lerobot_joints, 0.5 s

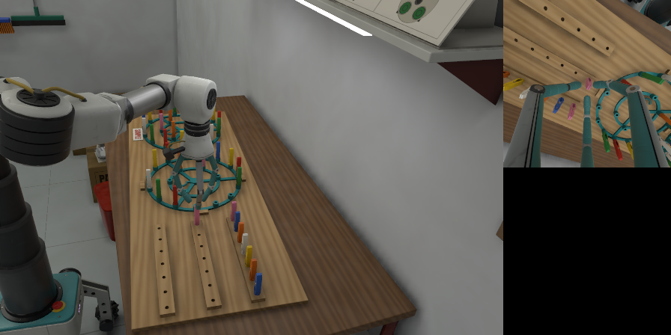R joints 77 53 -92 109 78 -81 -33, 546 -259 107, 0 -1 -100, 0 100 -1, 28, tips 0 -20 199, 18 10 199, -17 10 199. Torso joints 490. Base. Camera 436 -1111 769, 24 81 -54, 97 -24 7
{"j1.pos": 77.4, "j2.pos": 53.2, "j3.pos": -92.1, "j4.pos": 108.9, "j5.pos": 78.4, "j6.pos": -81.4, "j7.pos": -33.3, "grip.pos": 16, "thumb_x.pos": 0.0, "thumb_y.pos": -20.4, "thumb_z.pos": 199.2, "index_x.pos": 17.7, "index_y.pos": 10.2, "index_z.pos": 199.2, "middle_x.pos": -17.2, "middle_y.pos": 10.2, "middle_z.pos": 199.4, "t1.pos": 490.1, "forward.pos": 0.0, "left.pos": 0.0, "turn_left.pos": 0.0}

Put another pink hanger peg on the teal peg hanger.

{"j1.pos": 76.9, "j2.pos": 53.1, "j3.pos": -92.3, "j4.pos": 108.6, "j5.pos": 77.8, "j6.pos": -81.0, "j7.pos": -33.3, "grip.pos": 16, "thumb_x.pos": 0.0, "thumb_y.pos": -20.4, "thumb_z.pos": 199.2, "index_x.pos": 17.7, "index_y.pos": 10.1, "index_z.pos": 198.7, "middle_x.pos": -17.4, "middle_y.pos": 10.4, "middle_z.pos": 199.5, "t1.pos": 490.2, "forward.pos": -0.1, "left.pos": -0.1, "turn_left.pos": 0.0}
